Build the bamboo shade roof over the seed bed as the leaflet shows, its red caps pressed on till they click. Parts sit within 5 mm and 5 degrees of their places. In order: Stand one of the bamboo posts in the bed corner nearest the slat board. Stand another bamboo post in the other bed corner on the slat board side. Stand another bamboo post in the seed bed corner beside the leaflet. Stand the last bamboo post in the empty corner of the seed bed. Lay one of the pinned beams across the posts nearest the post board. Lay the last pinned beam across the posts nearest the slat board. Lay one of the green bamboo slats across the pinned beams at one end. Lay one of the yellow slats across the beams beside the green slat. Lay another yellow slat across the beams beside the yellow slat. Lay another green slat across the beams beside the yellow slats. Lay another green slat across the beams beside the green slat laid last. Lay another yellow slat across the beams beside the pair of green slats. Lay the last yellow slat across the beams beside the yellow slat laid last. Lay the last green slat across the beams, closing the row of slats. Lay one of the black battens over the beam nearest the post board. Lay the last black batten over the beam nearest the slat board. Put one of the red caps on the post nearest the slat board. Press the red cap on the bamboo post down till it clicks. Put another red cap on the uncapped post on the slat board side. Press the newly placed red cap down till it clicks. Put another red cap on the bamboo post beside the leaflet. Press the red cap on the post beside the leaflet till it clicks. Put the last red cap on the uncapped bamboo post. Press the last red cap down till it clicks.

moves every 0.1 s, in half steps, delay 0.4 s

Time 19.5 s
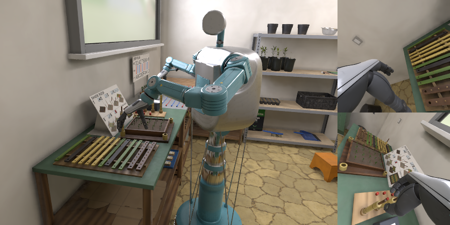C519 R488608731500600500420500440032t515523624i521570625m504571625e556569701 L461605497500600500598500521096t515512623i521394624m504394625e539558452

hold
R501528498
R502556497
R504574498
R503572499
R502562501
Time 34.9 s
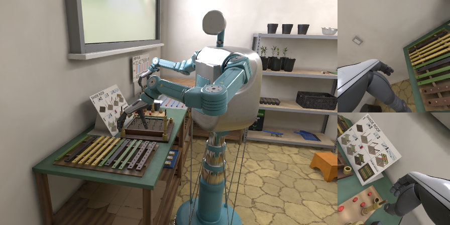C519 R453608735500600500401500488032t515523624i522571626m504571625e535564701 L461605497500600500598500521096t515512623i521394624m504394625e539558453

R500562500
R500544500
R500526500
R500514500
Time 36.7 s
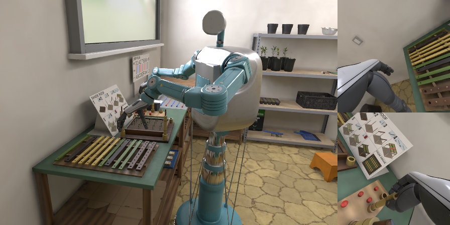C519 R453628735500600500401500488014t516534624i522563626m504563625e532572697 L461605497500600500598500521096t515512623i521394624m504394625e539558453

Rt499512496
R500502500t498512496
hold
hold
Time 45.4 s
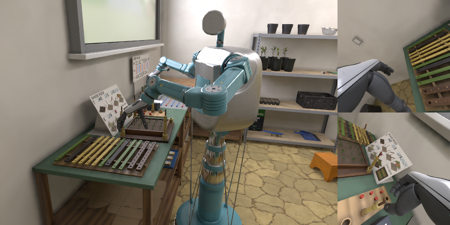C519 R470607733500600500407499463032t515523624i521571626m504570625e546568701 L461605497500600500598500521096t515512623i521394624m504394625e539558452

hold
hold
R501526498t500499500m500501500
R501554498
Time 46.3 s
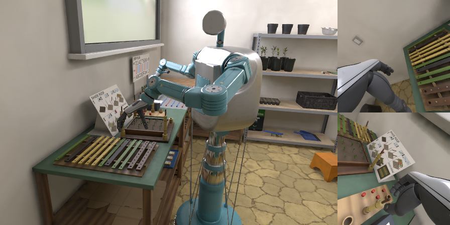C519 R471614733500600500407500463033t515523624i521571626m504571625e546571700 L461605497500600500598500521096t515512623i521394624m504394625e539558453

R500512500
R500504500
R500502500
R500502500
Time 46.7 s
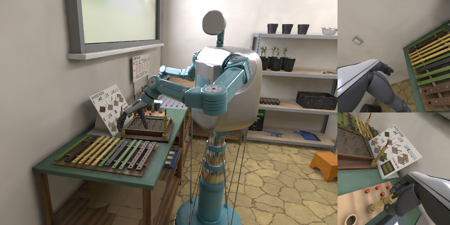C519 R471627733500600500407500463033t515523624i521571626m504571625e544575698 L461605497500600500598500521096t515512623i521394624m504394625e539558453

hold
hold
hold
Rt500505501i501496501m500496501
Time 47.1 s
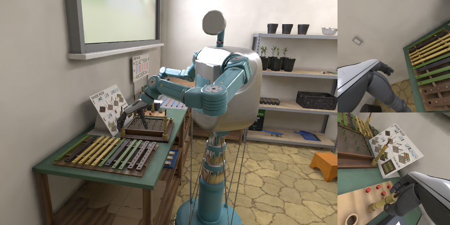C519 R471628733500600500407500463033t515523624i521571626m504571625e544575698 L461605497500600500598500521096t515512623i521394624m504394625e539558453

Rt500506501
Rt500507500i501496500m500496500
Rt501509499i500494499m500495499
Rt501510499i500494499m500494499
Rt501509499i500495499
Rt501509498i500495499m500495499
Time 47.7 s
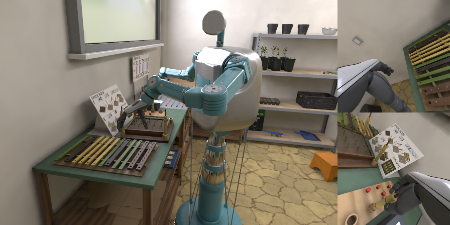C519 R471629733500600500407500463027t515526625i522568627m504568626e544575698 L461605497500600500598500521096t515512623i521394624m504394625e539558453

Rt501512497i500494499m500495499
Rt500512497m500494499
Rt499512497
Rt499512496
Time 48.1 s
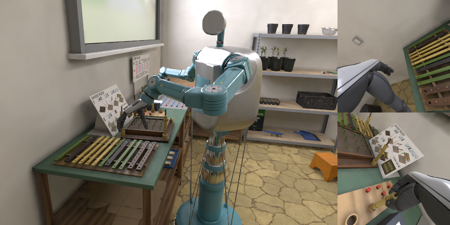C519 R471628733500600500407500463014t516534625i522564626m504563625e544575698 L461605497500600500598500521096t515512623i521394624m504394625e539558453

Rt498512497
hold
R500488500
R500462500
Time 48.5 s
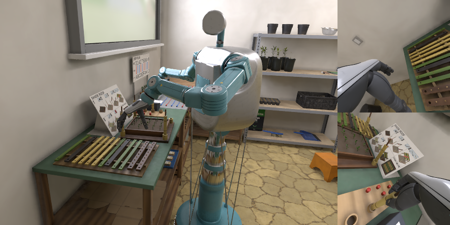C519 R471628733500600500407500463012t516536625i523564627m504561626e544575698 L461605497500600500598500521096t515512623i521394624m504394625e539558453

R505438491500498500500
R514422476500494500500
R528426447500486500500
R548442414498476499500e567514493
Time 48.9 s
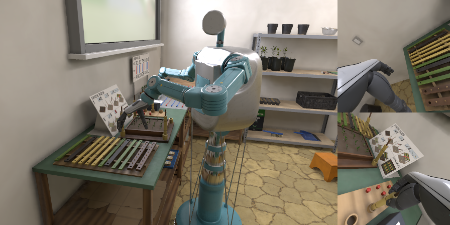C519 R471628733500600500407500463012t515536625i523563627m504562626e544575698 L461605497500600500598500521096t515512623i521394624m504394625e539558453

R562460390498468499500e574524485
R567468381498464499500
R566478379498462499500
R567488377498458499500
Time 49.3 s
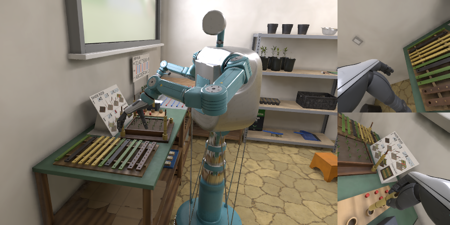C519 R473615729500600500408500460012t514536625i523563627m504562626e551573699 L461605497500600500598500521096t515512623i521394624m504394625e539558453

R569498378497456501500
R570508379497454501500
R567520384498454499500
R562530393498456499500
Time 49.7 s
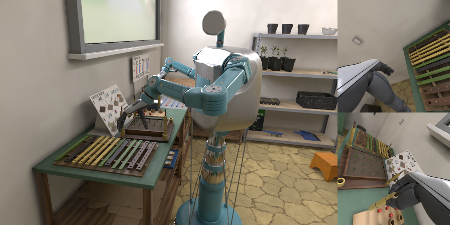C519 R487606704500600501422501438012t514536625i523563627m504562626e565579695 L461605497500600500598500521096t515512623i521394624m504394625e539558452

R547532419497464498500
R527528453496478500500
R509522480
R501514494498498499500
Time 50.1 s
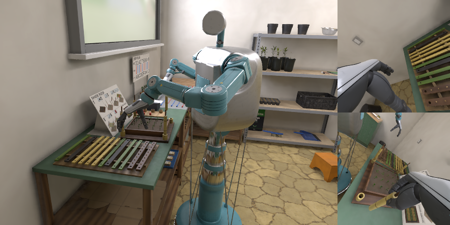C519 R501607680500600502445501416012t514536625i523563627m504562626e576584688 L461605497500600500598500521096t515512623i521394624m504394625e539558453

hold
R500502500
hold
R500502500
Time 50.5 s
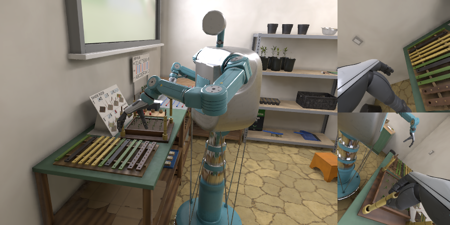C519 R508612669500600501460500408012t514536625i523563627m504562626e581586684 L461605497500600500598500521096t515512623i521394624m504394625e539558453

hold
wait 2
R500502500
R502506501499500502500
R503510502
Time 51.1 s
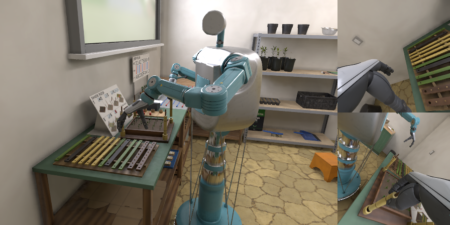C519 R508614668500600500460500408012t514536625i523563627m504562626e581586684 L461605497500600500598500521096t515512623i521394624m504394625e539558452

R503512502499500502500
R502512501
R502512501499500502500
R502512501
R500512500
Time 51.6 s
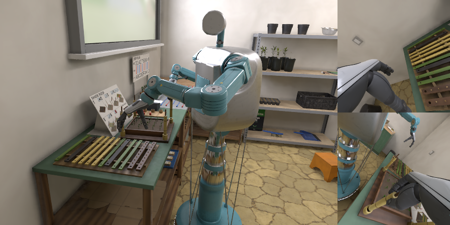C519 R509615668499600500460499408012t514536625i523563627m504562626e582587683 L461605497500600500598500521096t515512623i521394624m504394625e539558452

R499510502
R499510502
R500512500
R500512500
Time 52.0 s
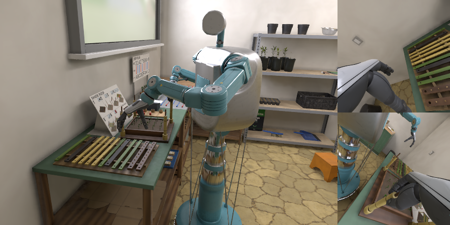C519 R509618669498600499460498408012t514536625i523563627m504562626e583587682 L461605497500600500598500521096t515512623i521394624m504394625e539558452

R500512500
R500512500
R500512500
R500512500
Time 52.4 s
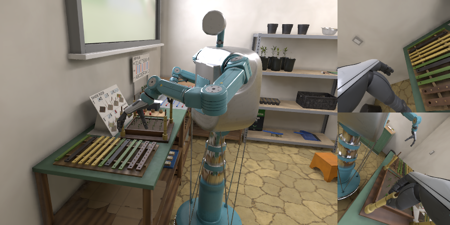C519 R509620669498600499460499408012t514536625i523563627m504562626e583588681 L461605497500600500598500521096t515512623i521394624m504394625e539558452

R500512500
R500512500
R500510500
R500510500
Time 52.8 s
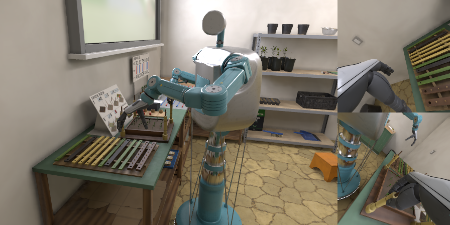C519 R509623669498600499460499408012t514536625i523563627m504562626e583588681 L461605497500600500598500521096t515512623i521394624m504394625e539558452

R500510500
R500508500
R500504500
R500502500
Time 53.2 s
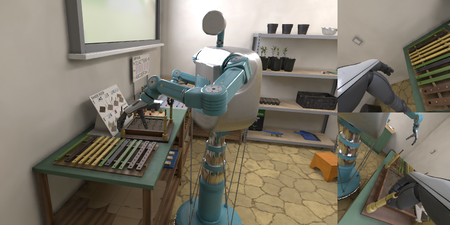C519 R509625669498600499460499408012t514536625i523563627m504562626e584589680 L461605497500600500598500521096t515512623i521394624m504394625e539558452

R500502500
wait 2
Rt500504499i500497499m500497499
Rt501500500i500499500m500499500
Rt500499500i500501500m500501500
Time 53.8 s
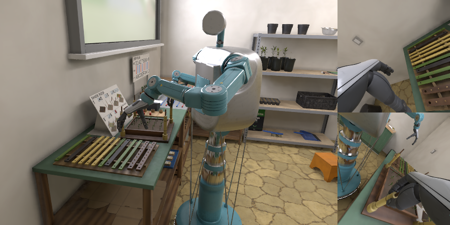C519 R509627669498600499460499408012t514536625i523563627m504562626e584589679 L461605497500600500598500521096t515512623i521394624m504394625e539558452

Rt500499500i500502500m500502500
Rt500499500i500503500m500503500
Rt500498500i500503500m500503500
Rt500491499i499506499m500507499
Rt500489499i499507499m501509499
Ri499504499m501505499
Rt501496500i499500500m501501500
Rt501499500
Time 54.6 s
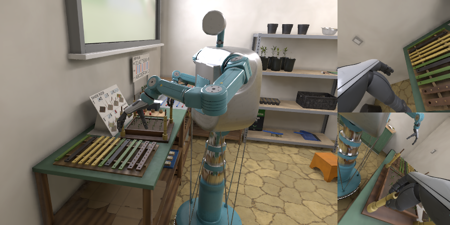C519 R509627669498600499460499408019t514532626i523567627m503565626e584589679 L461605497500600500598500521096t515512623i521394624m504394625e539558452

Rm500499500
R500486500
R500460500
R500434500
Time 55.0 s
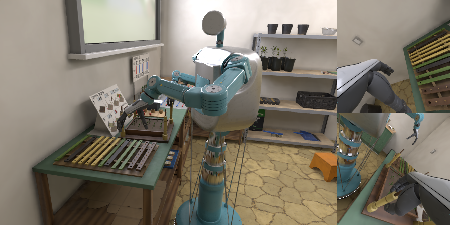C519 R509627669498600499460499408034t515523625i521571626m504571626e584589679 L461605497500600500598500521096t515512623i521394624m504394625e539558452

R500416500
R488416488
R466428471
R441460447
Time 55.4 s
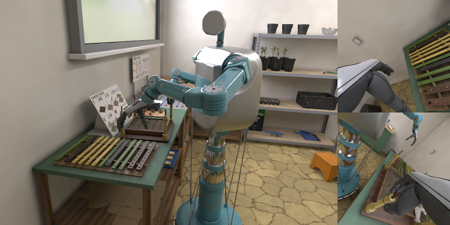C519 R509621669498600499460499408033t515523625i521570626m504571625e584588680 L461605497500600500598500521096t515512623i521394624m504394625e539558452

R420502426
R413540415
R419566413
R428580417
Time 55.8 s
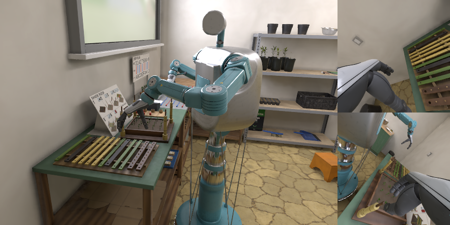C519 R504605665498600500460499408033t515523625i521570626m504571625e578585687 L461605497500600500598500521096t515512623i521394624m504394625e539558452

R435586421
R448576435
R464554454
R481532473
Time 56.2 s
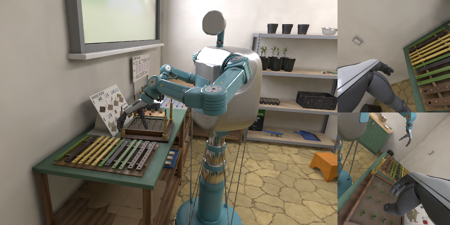C519 R488614648499600500460500408033t515523625i521570626m504571625e561585692 L461605497500600500598500521096t515512623i521394624m504394625e539558453

R491516488
R496508495
R498504496
hold
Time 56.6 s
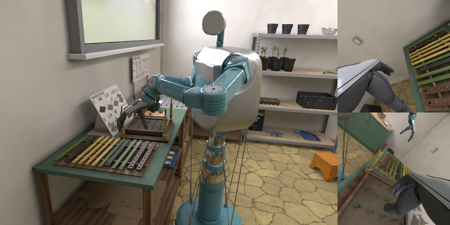C519 R479627636499600500460499408033t515523625i521570626m504571625e550590688 L461605497500600500598500521096t515512623i521394624m504394625e539558453

hold
hold
hold
hold
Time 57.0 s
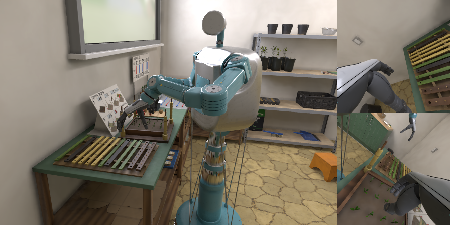C519 R477629634499600499460499408033t515523625i521570626m504571625e549591686 L461605497500600500598500521096t515512623i521394624m504394625e539558453

hold
B501502501
B504510504
B508521509
B512533513
B515543517
B518550520
B520556523
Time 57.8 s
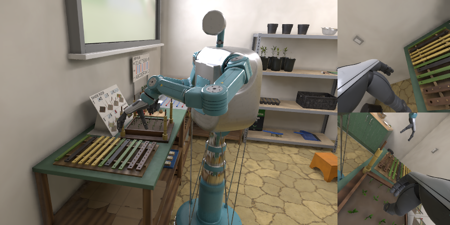C519 R477629633498600499461498408033t515523625i521570626m504571625e548592684 L461604496500600500598500521096t515512623i521394624m504394625e540558451

B522559524
B522561525
R500500500 B522561525
B521558524
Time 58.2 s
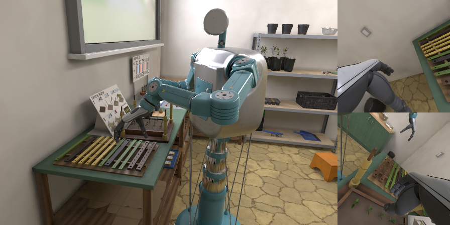C519 R471629605499600499466499406033t515523625i521570626m504571625e540592665 L463605467500600500596500527096t515512623i521394624m504394625e543558431

B519553522
B516546519
B514537515
B510527511
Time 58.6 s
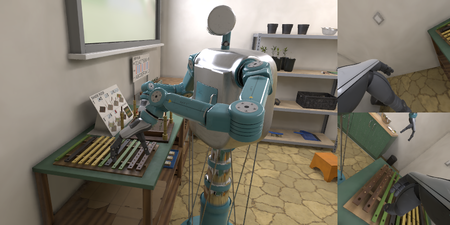C519 R465629569499600499473499404033t515523625i521570626m504571625e530592634 L468605430500600500594500534096t515512623i521394624m504394625e551558401

B506517507
hold
hold
hold
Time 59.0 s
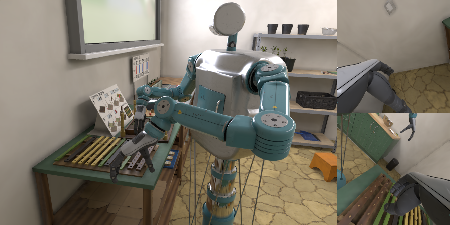C519 R463629543499600499479499402033t515523625i521570626m504571625e524592609 L473605405500600500592500539096t515512623i521394624m504394625e558558378

hold
hold
hold
hold
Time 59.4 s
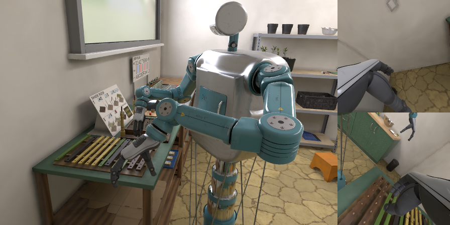C519 R463629539499600499479499402033t515523625i521570626m504571625e523592604 L474605401500600500592500540096t515512623i521394624m504394625e560558373

R500500504500502500500t500502500i500498500m500499500
R502500524500510500500t500504499i500497499
R503502550500522500500t500508498i500494498m500497499
R500504572500536500500t500502500i500498500m500499500
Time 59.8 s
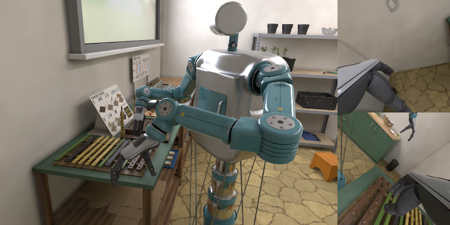C519 R463629539499600499479499402033t515523625i521570626m504571625e523592604 L474605401500600500592500540096t515512623i521394624m504394625e560558373

R489506579500546500500t500505499i500496499m500498499
R464506562500552500500t501509498i500494499m500497499
R440508535500554500500t500498500i500502500m500499500
R415510495500554500500i500504501e459536460
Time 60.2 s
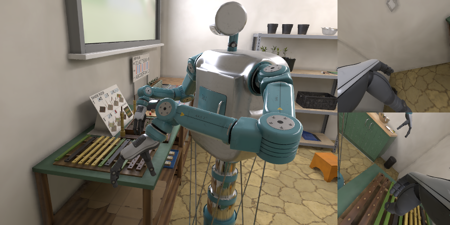C519 R463630544499600499472499404027t515527624i521567625m504569625e527591606 L474605401500600500592500540096t515512623i521394624m504394625e560558373

R406512463501552498500e435544441
R424516451501552498500
R456522452502554501500
R492528458501554503500
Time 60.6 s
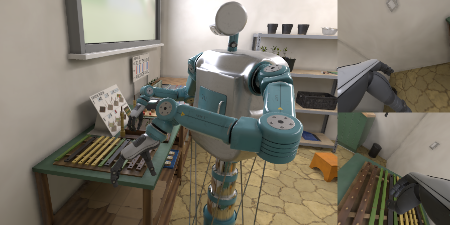C519 R455631557499600499436499423019t516531623i521564624m504567625e534592606 L474605401500600500592500540096t515512623i521394624m504394625e560558373

R517528463499554502500
R536532470500554500500
R552534475500554500500
R563536479500554500500
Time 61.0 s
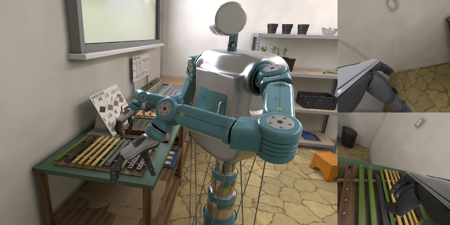C519 R442635549500600500414500448026t515527624i521567625m504567625e525601593 L474605401500600500592500540096t515512623i521394624m504394625e560558373

R570536483500552500500e575514451
R564536486502544501500e559502479
R549534491502532501500e541496494
R529526494500520500500e521496500
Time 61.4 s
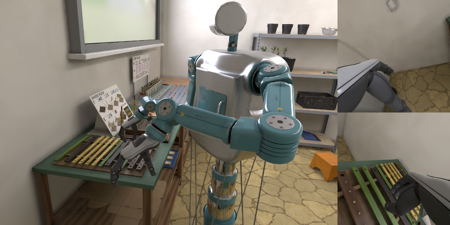C519 R448641542500600500401500485026t515526624i521567625m504567625e535610578 L474605401500600500592500540096t515512623i521394624m504394625e560558373

R514518496e504496509
R504512500501502498500e494498515
Re491498516
hold
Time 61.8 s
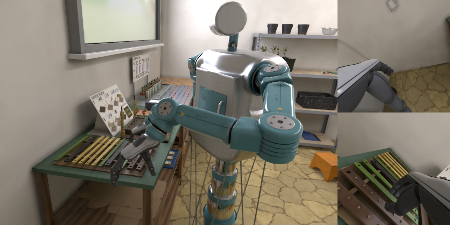C519 R462649539499600500402499519026t515526624i521567625m504567625e549611571 L474605401500600500592500540096t515512623i521394624m504394625e560558373

R498500499
hold
hold
hold
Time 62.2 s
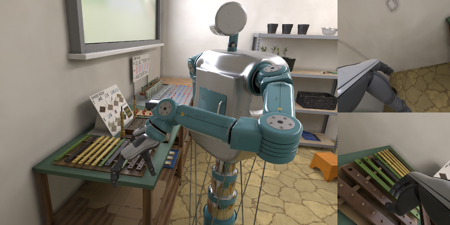C519 R463651539500600500402500521026t515526624i521567625m504567625e548611574 L474605401500600500592500540096t515512623i521394624m504394625e560558373

R500522500
R498540499
R500540500
R500526500
R500514500
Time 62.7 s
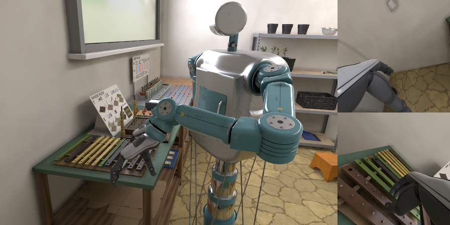C519 R463651539500600500402500521026t515526624i521567625m504567625e548611574 L474605401500600500592500540096t515512623i521394624m504394625e560558373

R500506500
hold
hold
R500500500
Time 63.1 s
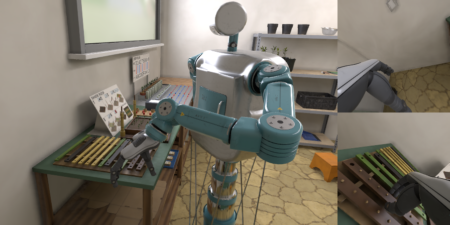C519 R463658539500600500402500521026t515526624i521567625m504567625e549611573 L474605401500600500592500540096t515512623i521394624m504394625e560558373

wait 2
Rt500506501i501495500m499494500
Rt500507501
Rt500508500m500494500
Rt500511499i500495500m501493499
Rt500514497
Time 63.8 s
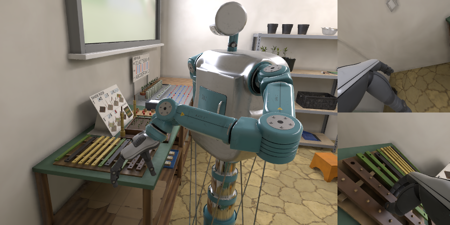C519 R463659539500600500402500521026t515527624i521567625m504567625e549611573 L474605401500600500592500540096t515512623i521394624m504394625e560558373

Rm500493498
Ri500494500m500493498
hold
Ri499494499
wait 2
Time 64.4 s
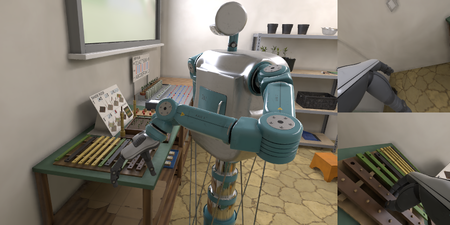C519 R463659539500600500402500521019t515530626i522564626m504564626e549611573 L474605401500600500592500540096t515512623i521394624m504394625e560558373

R501476503500502500500
R500450512500504500500
R501432547499510502500e500490528
R502430584500520500500e506484545
R505432611500526500500
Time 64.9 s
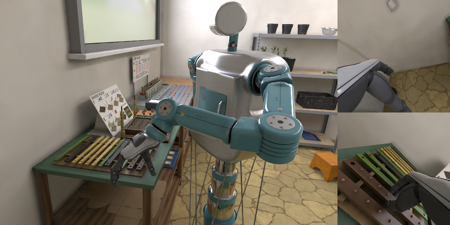C519 R463659539500600500402500521019t515529626i522564627m504564627e549611573 L474605401500600500592500540096t515512623i521394624m504394625e560558373

R506438621500528500500
R506440624500530500500
R508440625500530500500
R510442626501530498500
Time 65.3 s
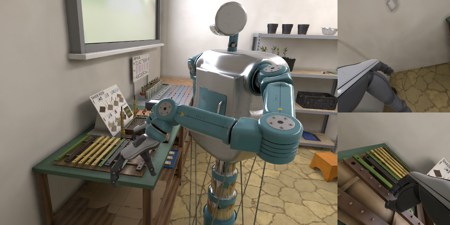C519 R463647548500600500404500528019t515530626i522564627m504564627e549609578 L474605401500600500592500540096t515512623i521394624m504394625e560558373

R513444625501532498500
R515444625502534501500e501480533
R518444624502534501500e500480532
R524446625503536499500e497480529
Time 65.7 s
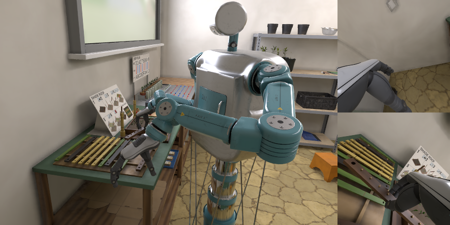C519 R464634574500600499412500548019t515530626i522564627m504564627e553604587 L474605401500600500592500540096t515512623i521394624m504394625e560558373

R531448625501540498500e495482525
R536452625500544500500e493484524
R538456626502546501500
R532460628503550499500
